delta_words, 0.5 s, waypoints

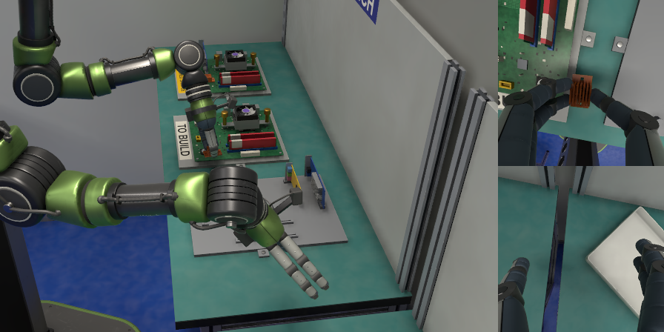R 104 754 763, 61 79 -4, 28 -26 -93, 126, tips 0 -75 146, 12 74 147, -12 74 147. L -74 857 1273, 16 98 10, 26 5 -97, 19, tips 0 17 144, 12 -18 146, -12 -18 146. Base. Camera 920, 1 58 81, 100 -2 0

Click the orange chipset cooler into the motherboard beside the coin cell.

R right 0 tipleft 1 L left 1 down 18 away 102 tipaway 1 cw 5 close 15t500473486i500523490m500524489 B500500500
